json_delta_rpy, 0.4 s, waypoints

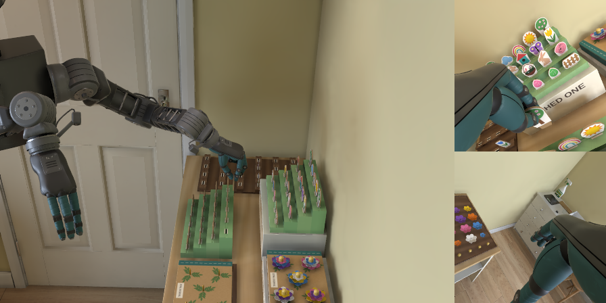R 611 69 463, 0 0 -100, 100 0 0, 96, tips 15 -12 123, 21 106 124, 4 106 125, -13 107 122. L 331 620 215, 1 13 -99, -47 -88 -12, 0, tips 14 -39 124, 24 -52 126, 6 -54 125, -10 -42 56. Base. Camera 1518 -62 1151, -74 41 -53, 48 88 1

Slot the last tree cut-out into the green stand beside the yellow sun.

{"right": {"position": {"x": -0.1, "y": -0.1, "z": -0.2}}, "left": {"position": {"x": 72.4, "y": -60.2, "z": -12.4}, "rotation": {"roll": 0.0, "pitch": 0.0, "yaw": 0.5}, "thumb": {"thumb_x": 1.7, "thumb_y": -10.7, "thumb_z": -3.5}, "index": {"index_x": -1.7, "index_y": 6.4, "index_z": -2.3}, "middle": {"middle_x": -0.3, "middle_y": 3.3, "middle_z": -2.1}, "ring": {"ring_x": 0.0, "ring_y": 0.0, "ring_z": -0.1}}, "base": {"forward": 0.1, "left": 0.2, "turn_left": 0.0}}
